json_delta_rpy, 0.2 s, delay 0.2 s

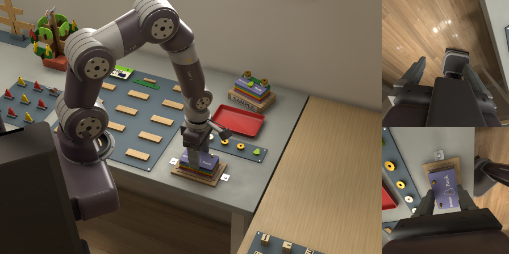R 81 -484 52, 0 -1 -100, -70 71 0, 55. L 451 236 100, 0 0 -100, 0 -100 0, 94. Base. Camera -987 -96 1235, 69 -24 -69, -35 -94 -3

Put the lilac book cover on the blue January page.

{"right": {"position": {"x": 0.0, "y": 0.4, "z": 0.0}, "grip": 0.54}}
